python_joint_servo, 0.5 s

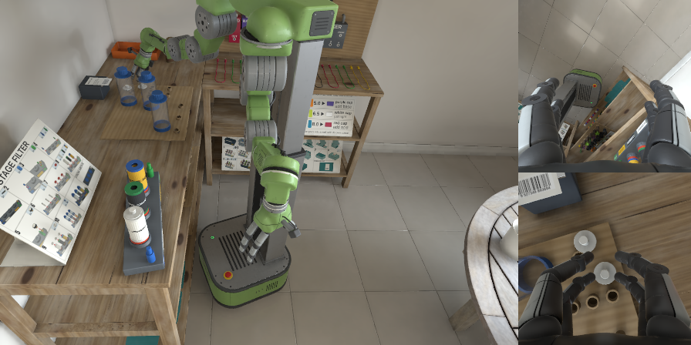R joints 74 36 22 28 39 -79 71, 323 -802 76, 34 -25 -91, -59 -81 0, 29, tips 18 -23 147, 18 23 147, -18 23 147, -18 -23 147. L joints 73 -43 96 65 105 165 -136, 180 509 222, 0 0 -100, 98 20 0, 126, tips 18 74 147, 18 -74 147, -18 -74 147, -18 74 147. Torso joints 830. Base. Camera 474 953 965, -35 -64 -68, -91 41 8
right.servo_j([1.289, 0.632, 0.382, 0.488, 0.674, -1.374, 1.234])
right.gripper.move(0.029)
right.move_thumb(0.018, -0.023, 0.147)
right.move_index(0.018, 0.023, 0.147)
right.move_middle(-0.018, 0.023, 0.147)
right.move_ring(-0.018, -0.023, 0.147)
left.servo_j([1.265, -0.747, 1.679, 1.130, 1.830, 2.880, -2.381])
left.gripper.move(0.126)
left.move_thumb(0.018, 0.074, 0.147)
left.move_index(0.018, -0.074, 0.147)
left.move_middle(-0.018, -0.074, 0.147)
left.move_ring(-0.018, 0.074, 0.147)
torso.move(0.830)
base.move(0.000, 0.000, 0.000)

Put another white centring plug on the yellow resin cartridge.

right.servo_j([1.289, 0.691, 0.285, 0.444, 0.651, -1.277, 1.174])
right.gripper.move(0.024)
right.move_thumb(0.018, -0.019, 0.146)
right.move_index(0.018, 0.019, 0.146)
right.move_middle(-0.018, 0.019, 0.146)
right.move_ring(-0.018, -0.019, 0.146)
